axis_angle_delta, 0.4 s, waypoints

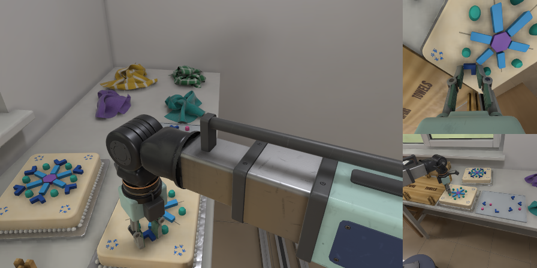R 558 281 67, 0 0 -100, 16 -99 0, 28. Base. Camera 208 379 538, 72 -44 -54, -51 -86 3

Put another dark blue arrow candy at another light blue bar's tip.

position: 0.2 -0.1 1.7; rotation: 0.06 -0.12 0.99 0.2
base: 0.0 0.0 0.0
